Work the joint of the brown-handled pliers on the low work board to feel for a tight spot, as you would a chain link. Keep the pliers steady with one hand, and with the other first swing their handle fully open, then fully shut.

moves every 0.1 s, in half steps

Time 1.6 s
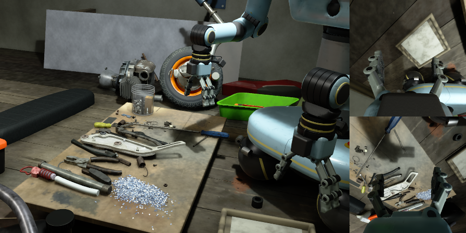C521 R522599550501600501556500417104e574535608 L569598410500600501443499582104e635553454

hold
R502506501 L502506501
R504516502e499512502 L504518502e502516501
R502524501e496520504 L502526501e500528500
R498520499e491518505 L500520500e498526499
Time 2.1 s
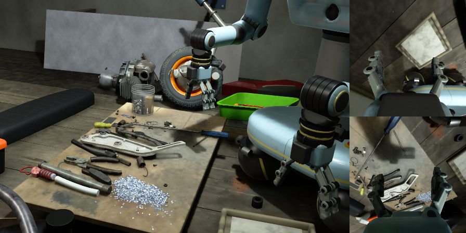C521 R522603550501600501556500417104e574537608 L569603410500600501443499582104e635556454

R496504498 L496502498
R498498499
hold
L500500500
hold
R498500499500498500500
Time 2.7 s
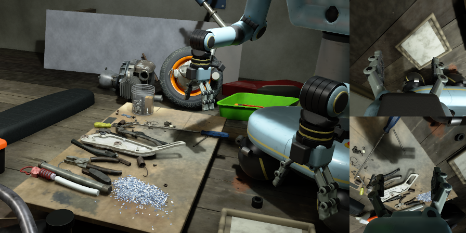C521 R522603550501600501556500417104e573538609 L569602410500600501443499582104e635557454

R494500495500492500500
R486502488501482503494
R475504479500470504500
R465506472500460504487
R455508464502448505500
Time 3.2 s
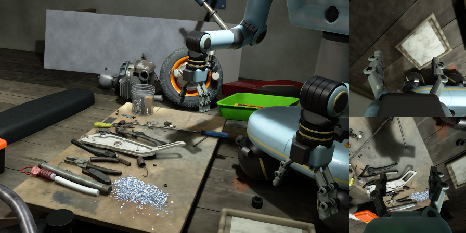C521 R517604546499600501570501428094e572543602 L569602410500600501443499582104e635557454

R448508456503438508492
R442510451503430508500
R438510449503426508489
R436510448502424510500
R437510447502424510490
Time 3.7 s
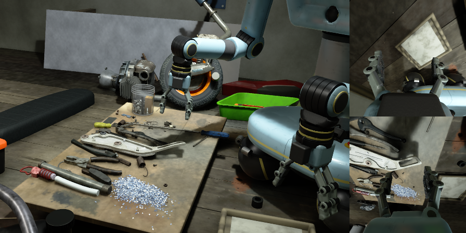C521 R501607533492600499599508489074e566552583 L569602410500600501443499582104e635557454

R437510447502424510500
R435510446502424510490
R437510447502424510500
R437510447500422509489
R437510447500422509500
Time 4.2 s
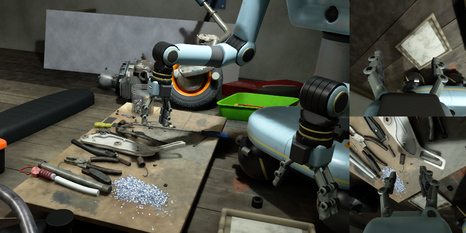C521 R485611520488599494585513550057e555555568 L569602410500600501443499582104e635557454

R437510447502424510490
R437510447502424510500
R437516447502428510492
R435534446500440509500
R440548450499456506500
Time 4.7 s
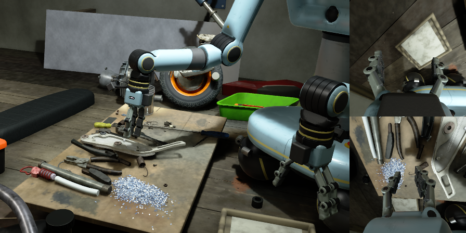C521 R468615505488598487533517593036e541552553 L569602410500600501443499582104e635557454

R451554460500474504500
R465550472
R476538481499498502500
R485524490499500502497
R493512496
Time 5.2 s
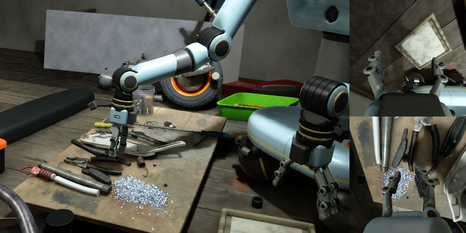C521 R458628496489598484516517597034e530546542 L569602410500600501443499582104e635557454

hold
hold
hold
hold
R497510501501500503494
R495522502502500505500
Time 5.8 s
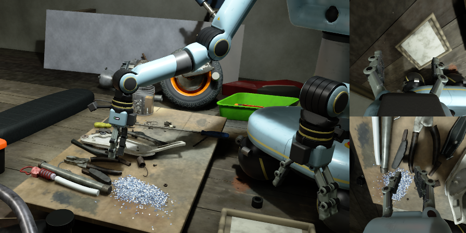C521 R457629496488598485516517597031e529546541 L569602410500600501443499582104e635557454

R490536502502500510500
R486546502502500514500
R492546503
R497540501
R497532501
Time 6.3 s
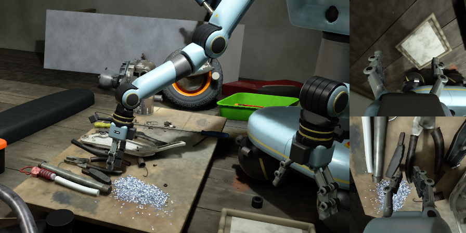C521 R455641496481597486514517598027e525543537 L569602410500600501443499582104e635557454

R500524500
R500512500
hold
hold
R500502500499500502473
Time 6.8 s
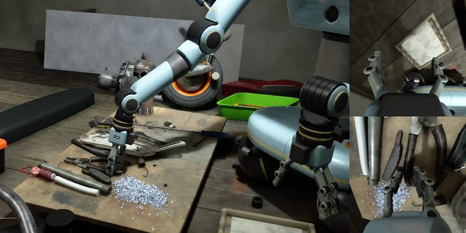C521 R455644497481597486514517598027e522540534 L569602410500600501443499582104e635557454

hold
hold
hold
hold
R501502498
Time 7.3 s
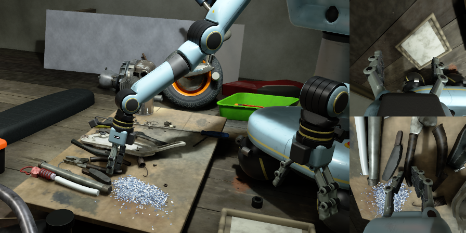C521 R455644497480597486514517598018e522540534 L569602410500600501443499582104e635557454

hold
hold
R501492498497504501500
R503482499494506504500
R506466501493506505500
R515458501490504506500
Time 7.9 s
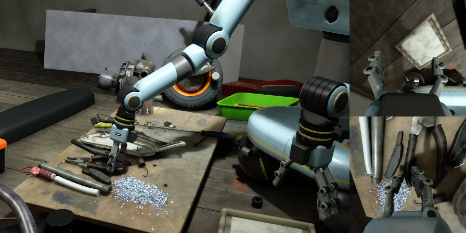C521 R456640496479596483517520596018e528545539 L569602410500600501443499582104e635557454

R535468502494492504500
R555486505499480502500
R561498512499472502500
R555506520500470500500
R532518516503476499500
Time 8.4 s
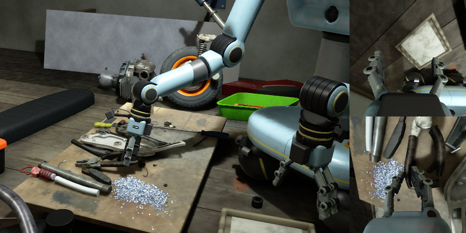C521 R468637499480595476500524597017e543553550 L569602410500600501443499582104e635557454

R514528507504486497500
R504528502
R502524501503498499500
R502514501501498498500
R500504500
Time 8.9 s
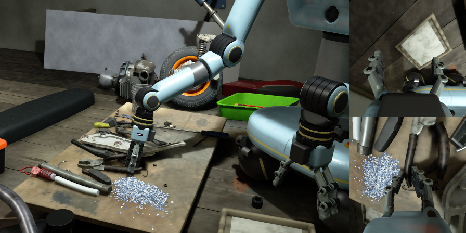C521 R470643500482596477492522597018e542552548 L569602410500600501443499582104e635557454

hold
R500500500
R500500500500500500510
R500500500500500500508
hold
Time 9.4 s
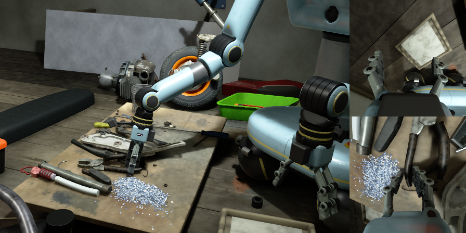C521 R470643500482596477492522597027e542552548 L569602410500600501443499582104e635557454

hold
R500496500
R500490500
R500480500
R496468500501504498500
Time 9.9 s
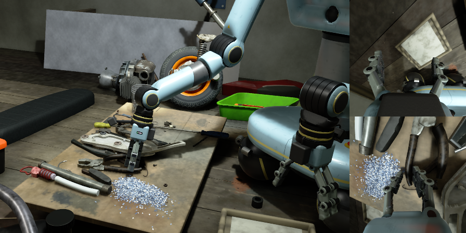C521 R470642500482596477492522597026e542553549 L569602410500600501443499582104e635557454

R486460502501506498503
R465468503502514496500
R449482504505522494500
R446488505505522494500
R454488504504518496500
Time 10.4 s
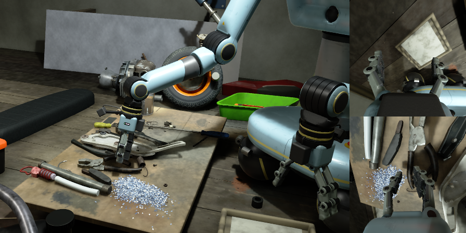C521 R461634500483597482507519598029e535549546 L569602410500600501443499582104e635557454

R467492504504514497500
R479494501501510498500
R490496502
hold
hold
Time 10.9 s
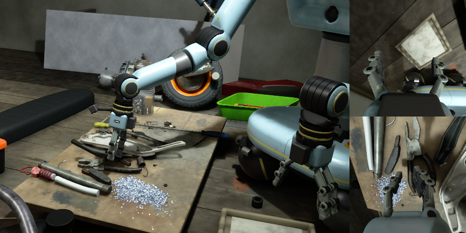C521 R455633501484598485515518597029e529546544 L569602410500600501443499582104e635557454

hold
R497508501502500501497
R495516502
R495524502
R495530502
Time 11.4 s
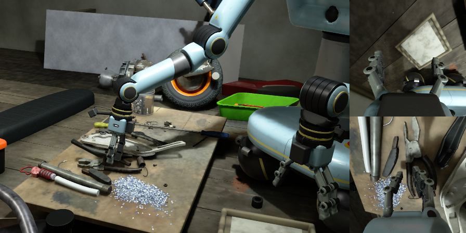C521 R454637501484598486515517598026e527545542 L569602410500600501443499582104e635557454

R496532503
R499528502
R500524500
R498518499
R500510500
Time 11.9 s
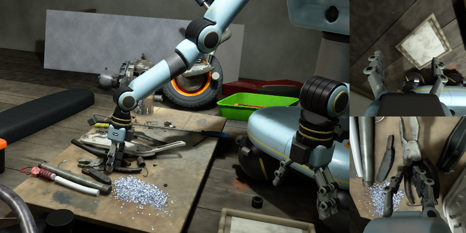C521 R454644502484598486515517598026e521540537 L569602410500600501443499582104e635557454

R500504500500500500474
hold
hold
hold
hold
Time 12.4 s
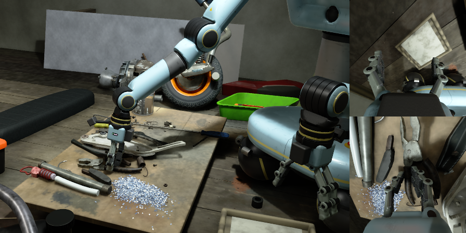C521 R454644502484598486514516598018e520539536 L569602410500600501443499582104e635557454

hold
hold
hold
R501494498497500501500 L492496503503498504500
R501480498 L483492503506498505495
R500458500 L471486504513496511500
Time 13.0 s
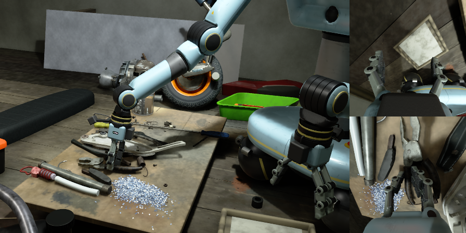C521 R454642501484598485515517597017e522541538 L566601410497600504442495582099e634557453

R500440500 L461482507517494515491
R503422490500502500500 L446478509522492520500
R505410476498506499500 L437474511526490524492
R511410443496512498500 L427468513531488528500
R516422414497520496500 L420464514534486530491
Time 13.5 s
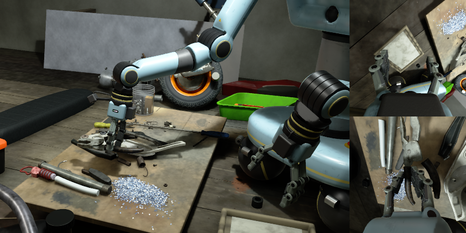C521 R456621493484597485521519596017e531547543 L550594413475594526440465571084e630556443

R517428397496526496500 L413462513538486532500
R520428392494528495500 L414460511537486534490
R521428390494526495500 L414460511537486534500
R519430389496526496500 L413460513537486534490
R520432392496528496500 L414458511535486533500
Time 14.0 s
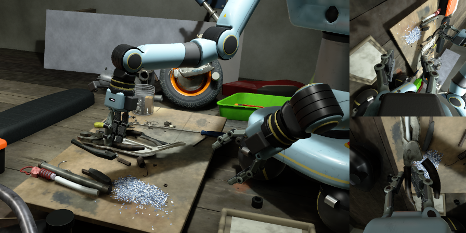C521 R460605467484598485543521588017e533542523 L529585416450572547447431549064e623553434

R520430392494528495500 L416458512535486533491
R520430392494526495500 L416458512535484533500
R519430393496526496500 L417460510536484531492
R520434401496524496500 L424462509532486529500
R518440409496522496500 L430466510529488528495
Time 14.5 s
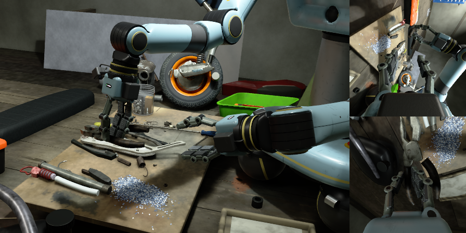C521 R465587439484598485565522573017e531528503 L507574419427538557465408516048e614551432

R516450423496518496500 L437478515522490520500
R510456438495516497500 L444488519513494513500
R508468457496510498500 L457496519507496508500
R505478471498506499500 L474500516504498504500
R504488487 L488500510
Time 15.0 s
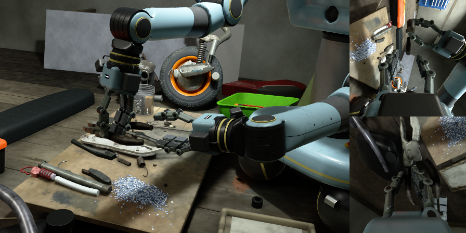C521 R468578423484597484574522563017e528515494 L494572424421521558476403502044e605548434

R502492496500502500500 L496500503500500500497
L500498500498500499497
hold
hold
L502500501
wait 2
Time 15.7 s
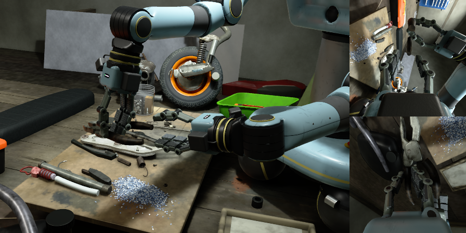C521 R468577423484597484574522563017e527514494 L494572424421522557476403503041e605548435

hold
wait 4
L490498506499500502494
L479498512499500502488
R500496500 L469500518499498502500
L467504522499498502497
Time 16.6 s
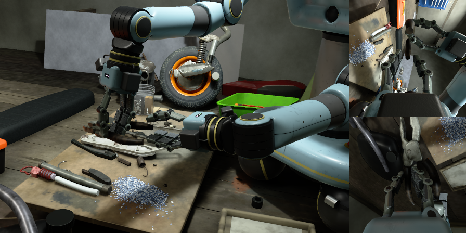C521 R468577423484597484574522563017e527514494 L489572427420521557477403503027e601547436

L472504520
L479502514
L489500508500500500500
hold
hold
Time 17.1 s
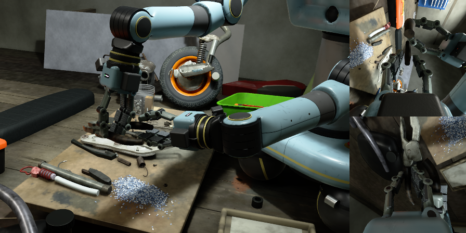C521 R468577423484597484574522563017e527514493 L485573429420521557477403503027e598545437

L502498501500500500473
hold
hold
hold
hold
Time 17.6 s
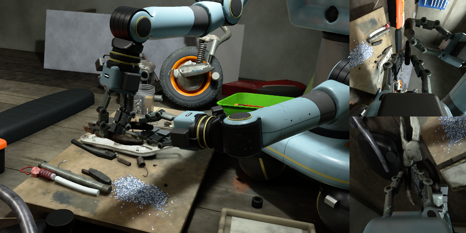C521 R468577423484597484574522563017e527514493 L485573429420521557477403503017e598545437

hold
hold
L502498505499498502500
L502498510497496501500
L503498517497494501500
L501498521497492501500
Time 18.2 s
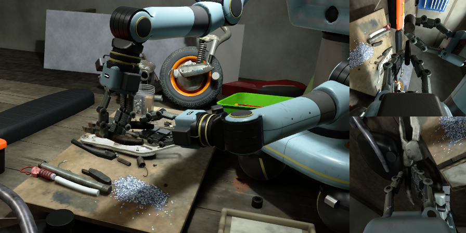C521 R468577423484597484574522563017e527514494 L485573431419521554477403504017e599547440

L500498522499492502500
L500498522499492502500
L500498522497492501500
L498500521498492499500
L497500519500494500500
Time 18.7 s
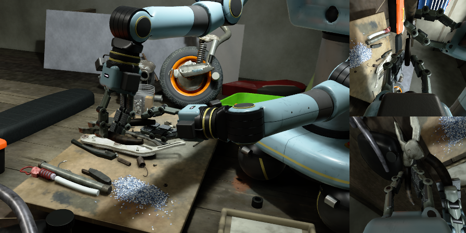C521 R468577423484597484574522563017e527514494 L485573436414522547477403504017e603550449

L498498513499496502500
L498498508
L500498504500500500500
hold
hold
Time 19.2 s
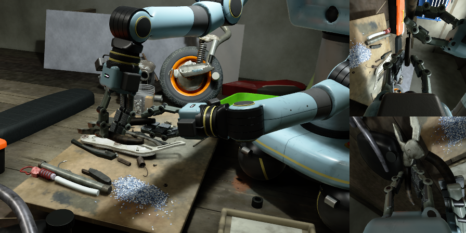C521 R468577423485598484574522564017e527514494 L485573438413522544477403503017e604550452

L500498496500504500500
L501496489502508501500
L502498483503510499500
L502496479503508499500
L500496473503508499500
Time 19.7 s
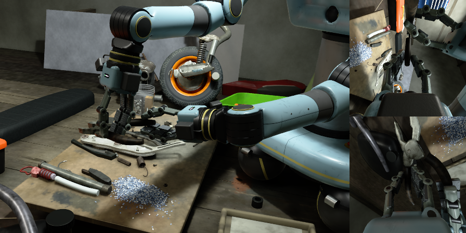C521 R468577423484597484574522563017e527514493 L485573435416521550477403503017e602549446

L499498470503510499500
L497498470503512499500
L495500469503512499500
L495498471503512499500
L494500472501510498500
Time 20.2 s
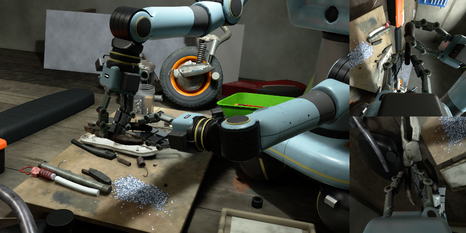C521 R468577423484597484574522563017e527514494 L484573427423520560477403503017e595543433

L493500474501510498500
L492500476501508498500
L492500480500506500500
L494500486500506500500
L496500489
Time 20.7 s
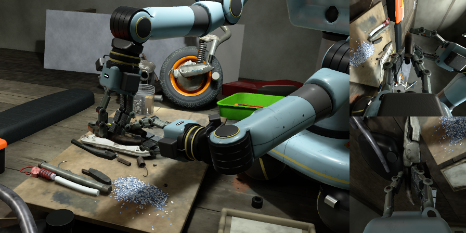C521 R468577423484597484575523562017e527514493 L483573422428518567478402503017e586533424

hold
hold
L498500495498498499515
hold
hold
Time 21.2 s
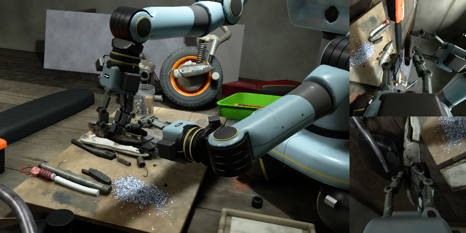C521 R468577423484597484575522563017e527514493 L482573421428519567478403503030e585531423

L500498500
hold
L507496495
R499496502 L516494486
R497500510 L529490474
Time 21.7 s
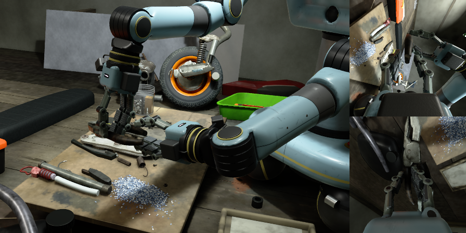C521 R468577423484597484574522563017e527514494 L485573419428519567477403504032e587533422

R495508524499496502500 L540488464500500500514
R489520541500494504500 L552484454
R483530556500492504500 L559484449502500501523
R479538574500490504500 L555484451
R474546590501488507500 L545486458500500500506
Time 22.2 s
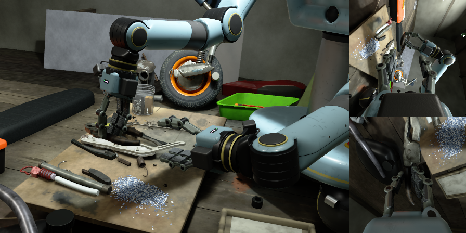C521 R464585438482597482569525568017e530526502 L498569406428519567477403503058e598538418

R470554601500486509500 L532488471
R467558607500484509500 L522492482
R466558610500484509500 L511496492
R466558610500486509500
R467558611500486509500
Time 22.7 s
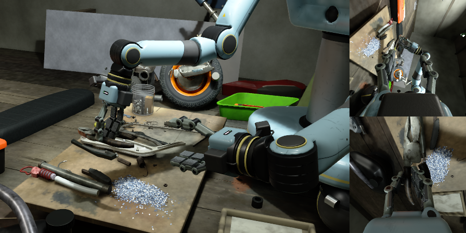C521 R455602467477595478556531577017e532542523 L502568403428519567477403503060e602539415

R467558611500484509500
R468558609500484509500
R466558608500484509500
R466558608499486511500
R468560605500486509500
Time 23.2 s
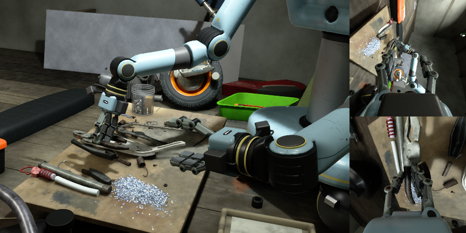C521 R447617493474593474543535583017e530547546 L502568403428519567477403503060e602539415

R476574580501490507500
R485586548500494504500
R494584521502498505500
R497570505
R502552496504502504500
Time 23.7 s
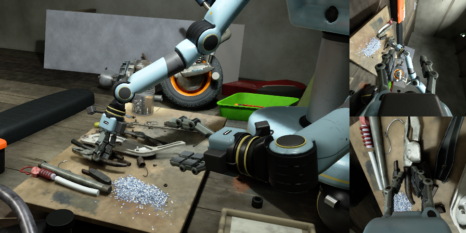C521 R443640506470591473536537585017e522542546 L502568403428519567477403503060e602539415

R502532496504502504500
R503514495
hold
hold
R501498498
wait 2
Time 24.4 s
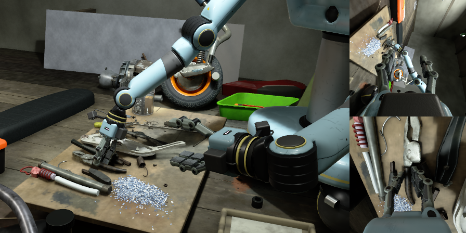C521 R443643505469592474536536586017e518538541 L502568403428519567477403503060e602539415

L500496500
R501500498
hold
hold
R501502498499498502510
